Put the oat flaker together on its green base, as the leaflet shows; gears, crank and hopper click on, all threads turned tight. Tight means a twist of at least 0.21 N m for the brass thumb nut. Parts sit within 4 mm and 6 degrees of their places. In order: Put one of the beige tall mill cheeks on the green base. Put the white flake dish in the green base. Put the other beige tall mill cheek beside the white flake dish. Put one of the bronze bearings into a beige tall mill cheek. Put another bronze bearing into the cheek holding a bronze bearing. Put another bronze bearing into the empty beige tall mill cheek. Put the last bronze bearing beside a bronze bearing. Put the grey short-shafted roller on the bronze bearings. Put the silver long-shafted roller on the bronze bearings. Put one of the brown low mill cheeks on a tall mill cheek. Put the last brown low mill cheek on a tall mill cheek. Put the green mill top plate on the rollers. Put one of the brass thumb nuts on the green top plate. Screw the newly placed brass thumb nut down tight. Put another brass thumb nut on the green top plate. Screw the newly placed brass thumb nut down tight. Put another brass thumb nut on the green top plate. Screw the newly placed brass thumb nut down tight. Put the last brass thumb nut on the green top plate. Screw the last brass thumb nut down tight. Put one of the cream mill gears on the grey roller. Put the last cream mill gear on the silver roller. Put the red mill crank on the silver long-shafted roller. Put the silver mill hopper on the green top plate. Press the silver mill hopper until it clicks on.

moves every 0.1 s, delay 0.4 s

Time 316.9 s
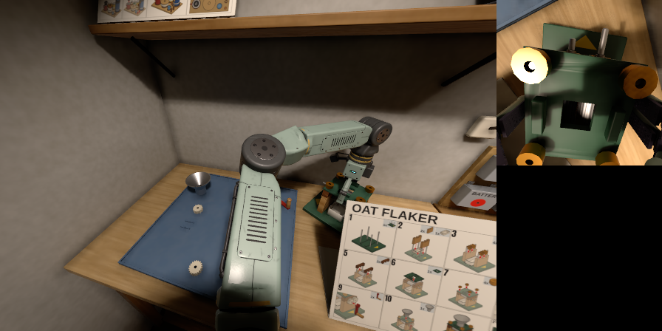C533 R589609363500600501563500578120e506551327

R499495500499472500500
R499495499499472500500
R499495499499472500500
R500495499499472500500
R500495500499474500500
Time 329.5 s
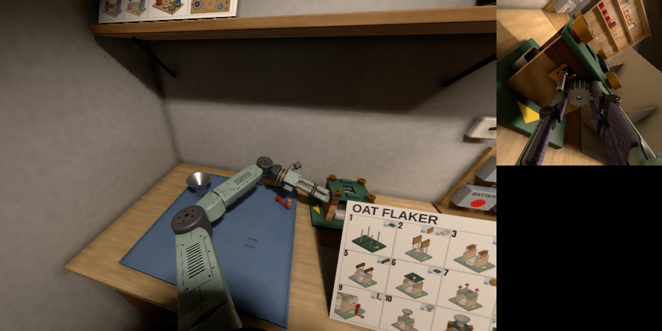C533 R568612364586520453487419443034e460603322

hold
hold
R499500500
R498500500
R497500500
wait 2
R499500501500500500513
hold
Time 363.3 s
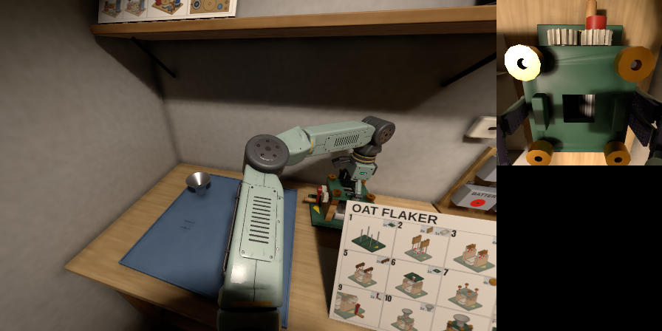C533 R592608363500600500521500598115e508551328

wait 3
R500500500501506500500
R500500500500513500500
R500500500500520500500
R500500500500526500500
R502500500501527500500
R503499499501526500500
R502498499500527500500
R503498499500529500500
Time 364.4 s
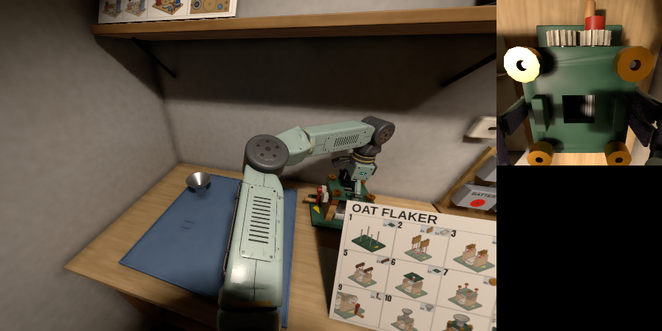C533 R591608363500600499524501597116e508551328

R505498498500530500500
R507498496500531500500
R508498495500532500500
R508498495500532500500
R508498495500531500500
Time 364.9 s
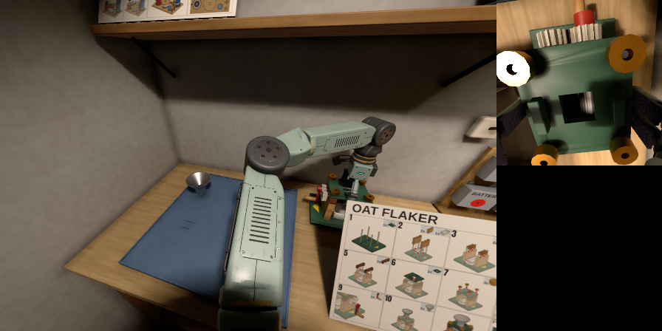C533 R592608363500600500545500590120e509553328

R508498495500530500500
R508498495500531500500
R509498494500531500500
R508498494500531500500
R508498494500531500500
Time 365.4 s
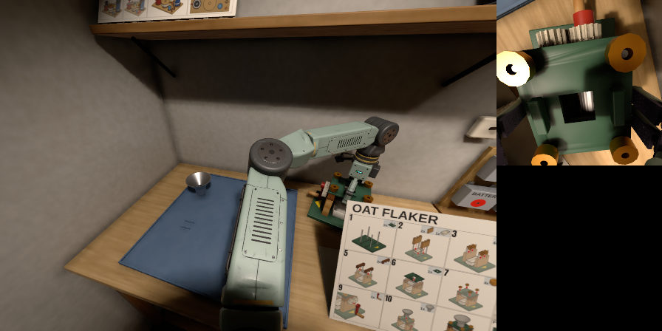C533 R595608363500600500567500574120e512554328

R508498494500531500500
R508498494500531500500
R508498494500531500500
R508498494500531500500
R508498494500531500500
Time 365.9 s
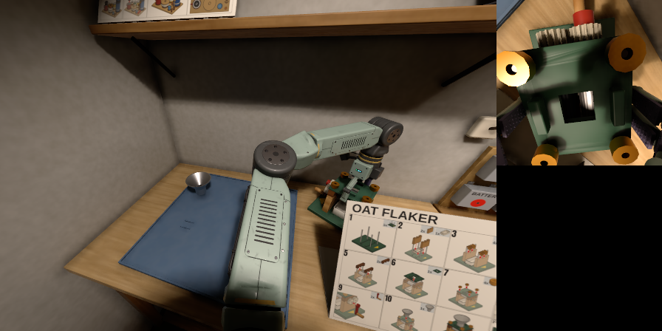C533 R597608363500600500583500555120e514555328

R508498495500531500500
R507498495500531500500
R507498494500531500500
R507498494500531500500
R508498494500531500500
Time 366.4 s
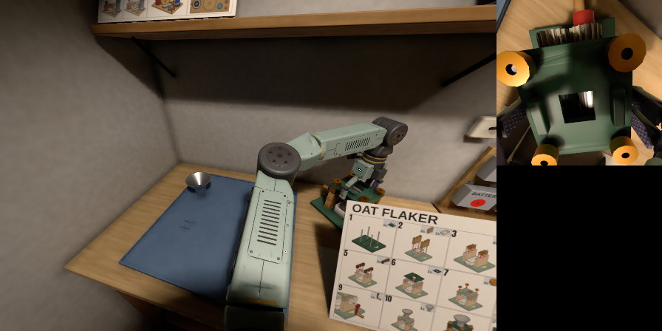C533 R600608362500600500595500531120e516556328

R508498494500531500500
R508498494500532500500
R507498494500531500500
R507498494500531500500
R507498494501531500500
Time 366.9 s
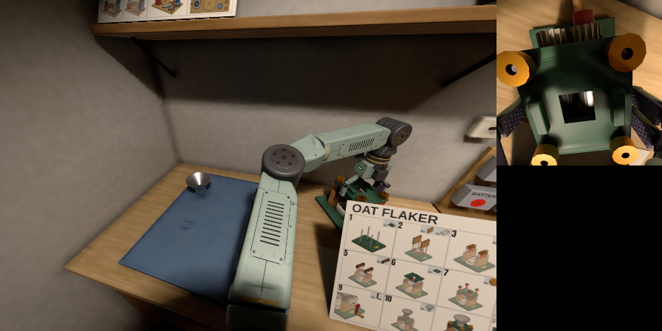C533 R602608361500600500600500504120e519558328

R507498494501531500500
R507498494500531500500
R507498495500532500500
R508498495500532500500
R508498494500531500500
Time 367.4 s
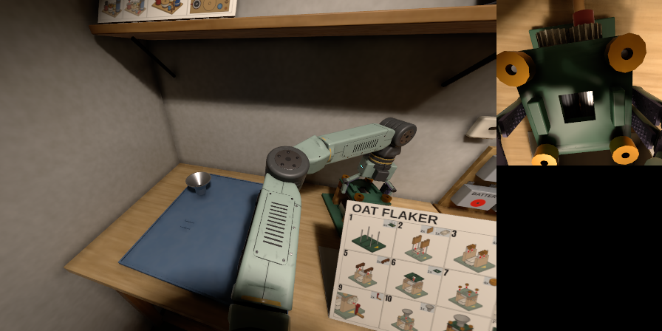C533 R605608361500600500597500477120e521559328

R507498494500531500500
R507498494500531500500
R507498494500531500500
R507498494500531500500
R507498493500531500500
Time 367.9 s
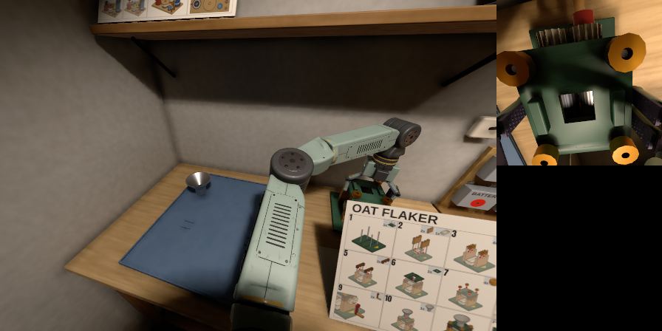C533 R607608360500600500588500452120e524559327

R507498493500531500500
R507498493500531499500
R507498494500532499500
R508498494500532499500
R507498494500530500500
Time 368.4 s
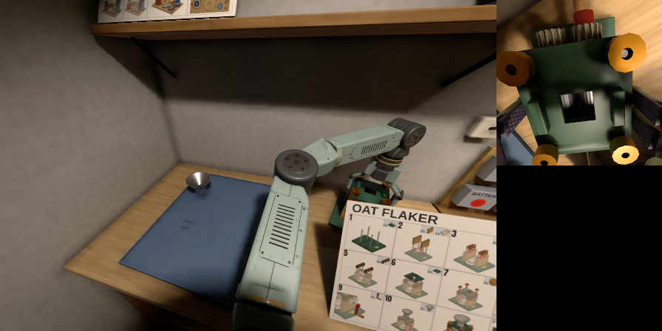C533 R610608359500600500571500430120e526560327

R506498494500525500500
hold
hold
hold
hold
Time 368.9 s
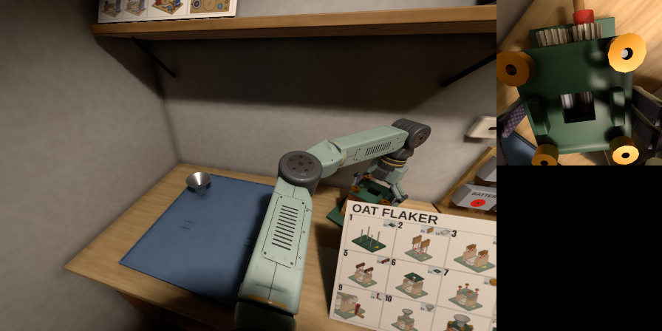C533 R612608358500600500550500413120e529561326

R503498496500518499500
R504498495500524499500
R506498495500530499500
R507498494500534500500
R507498494500531500500
R506498493500531500500
R506498494500531500500
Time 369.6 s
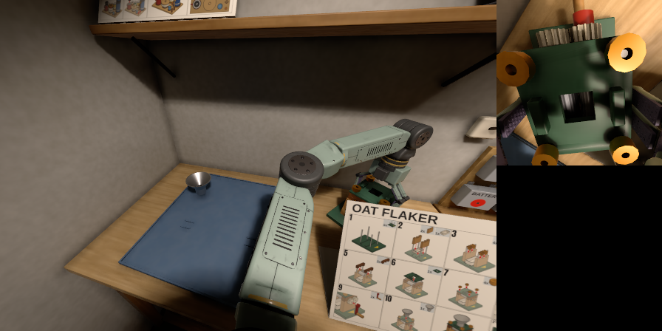C533 R613608358500600500542500409120e529561326

R506498494500531500500
R506498494500531500500
R506498493500530500500
R506498493500531500500
R506498493500531500500
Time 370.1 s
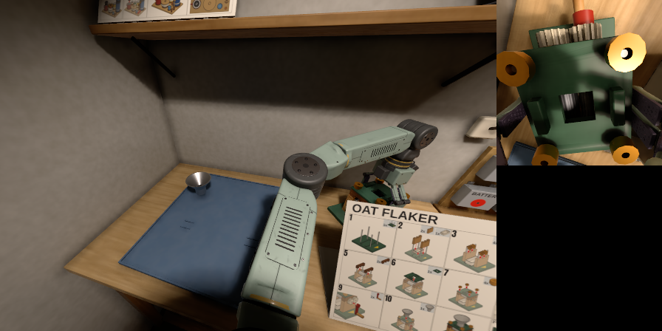C533 R615608357500600500513500401120e532562325

R506498494500531500500
R506498494500531500500
R506498494500530500500
R506498494500527500500
R505498494500524500500
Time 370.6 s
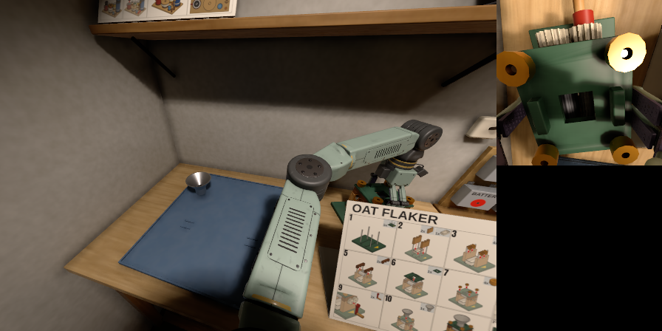C533 R617608356500600500486500401120e534562324

R504498494500522500500
hold
hold
hold
R501498497500508499510
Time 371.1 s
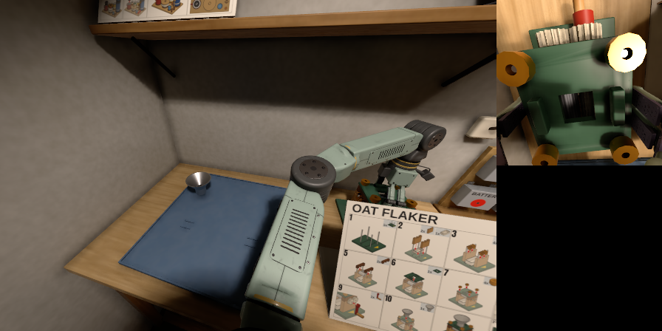C533 R619608355500600500465500406120e536563324

R501498497500503499500
R501498498500498500500
R501498499500493500500
R500498499500491500500
R499497500501491500500
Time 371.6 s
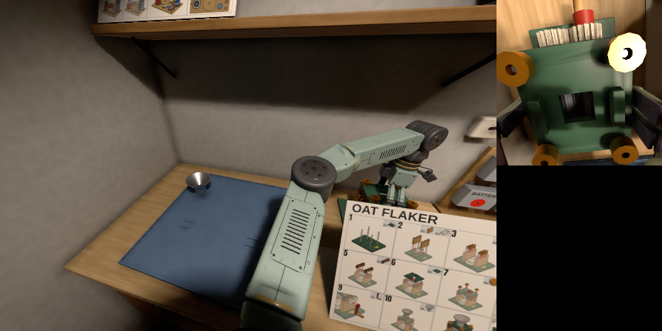C533 R619608355500600500460500408120e536563324

R499487500501494500500
R498476501
R493472502
R485475504
R471481507
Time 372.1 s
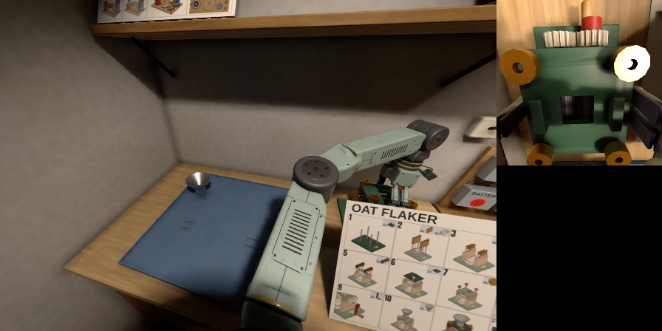C533 R620608354500600500472500404120e537562323

R458486510500499500500
R449490511
R446494511499499500500
R446496512
R445497513
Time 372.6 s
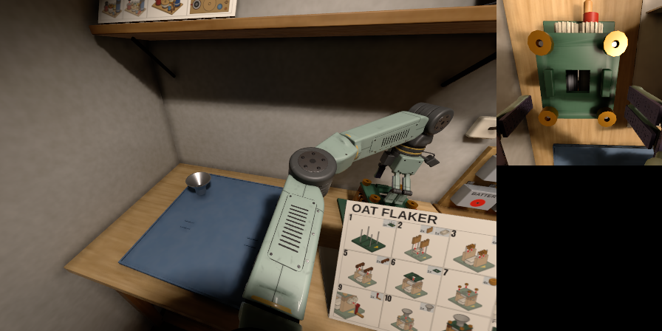C533 R614596356500600500474501404120e532556324

R445498512499499501500
R444499512
R446500512500499500500e455505499
R446500512500499500500
R444501512
